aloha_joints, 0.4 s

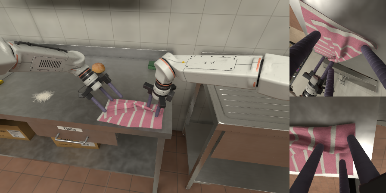R joints 114 18 65 88 91 76 0, 645 30 908, 11 14 -98, 66 -75 -3, 60. L joints 129 34 19 78 25 -82 -43, 649 246 920, -14 -64 -76, 79 38 -47, 99. Torso joints 650. Camera 139 13 1417, 75 11 -65, 14 -99 0
[2.255, 0.591, 0.326, 1.368, 0.444, -1.430, -0.748, 0.86, 1.982, 0.307, 1.132, 1.527, 1.580, 1.328, 0.002, 0.52, 0.650]

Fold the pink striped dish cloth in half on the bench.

[2.245, 0.588, 0.328, 1.360, 0.450, -1.440, -0.742, 0.86, 1.853, 0.489, 1.279, 1.564, 1.722, 1.200, -0.299, 0.67, 0.650]
